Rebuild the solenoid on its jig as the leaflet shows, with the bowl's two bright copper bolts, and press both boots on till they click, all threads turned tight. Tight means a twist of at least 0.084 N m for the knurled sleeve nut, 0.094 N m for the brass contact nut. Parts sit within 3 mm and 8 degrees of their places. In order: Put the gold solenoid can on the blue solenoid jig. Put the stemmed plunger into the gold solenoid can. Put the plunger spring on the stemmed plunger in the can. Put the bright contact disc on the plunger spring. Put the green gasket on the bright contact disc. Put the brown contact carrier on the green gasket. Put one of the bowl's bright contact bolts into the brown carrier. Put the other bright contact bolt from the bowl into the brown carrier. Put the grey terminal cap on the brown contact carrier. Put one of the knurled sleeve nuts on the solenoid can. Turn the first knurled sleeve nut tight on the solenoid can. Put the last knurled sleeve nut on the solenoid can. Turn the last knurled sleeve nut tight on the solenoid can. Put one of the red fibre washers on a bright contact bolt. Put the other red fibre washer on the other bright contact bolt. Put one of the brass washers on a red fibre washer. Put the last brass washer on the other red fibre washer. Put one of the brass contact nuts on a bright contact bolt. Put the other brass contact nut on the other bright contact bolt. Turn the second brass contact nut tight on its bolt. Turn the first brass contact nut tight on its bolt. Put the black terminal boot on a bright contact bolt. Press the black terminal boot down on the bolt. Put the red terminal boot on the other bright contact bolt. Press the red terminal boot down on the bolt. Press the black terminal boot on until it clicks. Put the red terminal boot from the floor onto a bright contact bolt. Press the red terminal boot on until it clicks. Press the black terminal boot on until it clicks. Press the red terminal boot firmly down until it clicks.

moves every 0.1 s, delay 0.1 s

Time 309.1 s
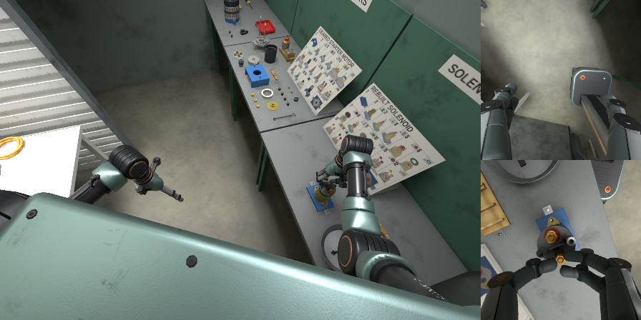C560 R587680330499600493400499507005t500486630i512511631m488506629e567615257 L426664313500600500597500475126t500575645i512426647m488426647e383598246

Rt500498500i500502500m500502500
Rt500497500i500503500m500503500
Rt500496500i500505500m500505500
Rt500495500i500505500m500510501
Rt500497500
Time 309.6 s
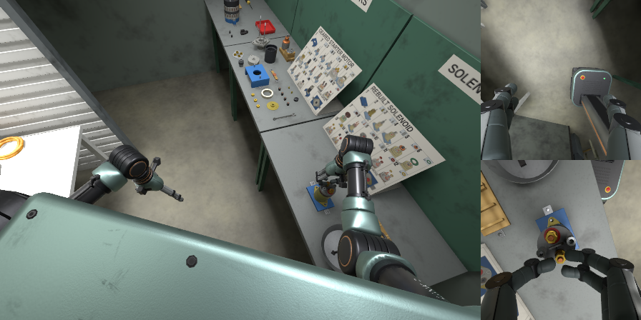C560 R587680330499600493400499507012t500483630i512515631m488509629e567615257 L426664313500600500597500475126t500575645i512426647m488426647e383598246

Rt500499500
Ri500501499
hold
Rm500501500
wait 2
R500495499
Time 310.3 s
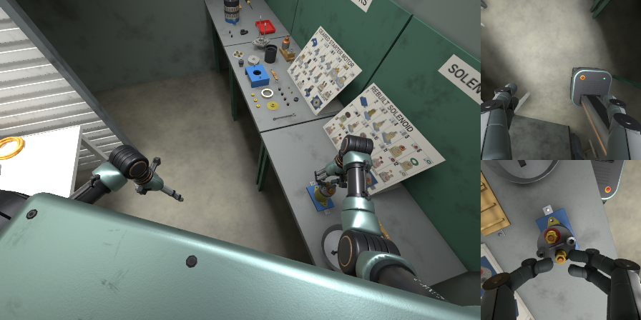C560 R587680330499600493400499507019t500481630i512518630m488517631e567615257 L426664313500600500597500475126t500575645i512426647m488426647e383598246

R501492499
R502493499
R502496499
R502497499
R501498499
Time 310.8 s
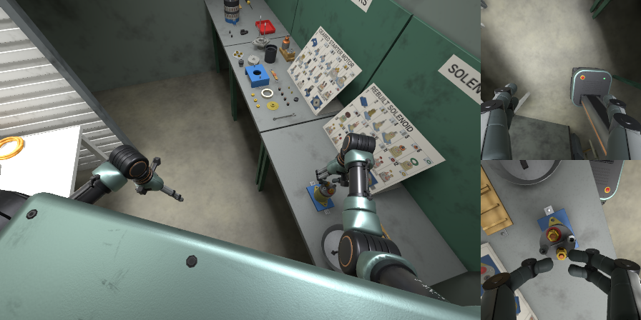C560 R587677330499600493400499507019t500481630i512518630m488517631e568615257 L426664313500600500597500475126t500575645i512426647m488426647e383598246

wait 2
Rt500498502i500502502m500502502
Rt500487511i500514511m500514511
Rt500469517i500534518m500534518
Rt500452513i500544514m500544514
Rt500461506i500538506m500538506
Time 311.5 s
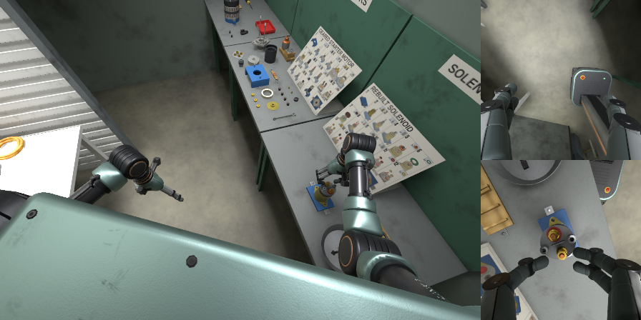C560 R587677330499600493400499507062t500461644i512540646m488539646e568614257 L426664313500600500597500475126t500575645i512426647m488426647e383598246

Rt500473499
Ri500513498m500514498
Rm500507498
hold
Rt500508499i500493499m500492499
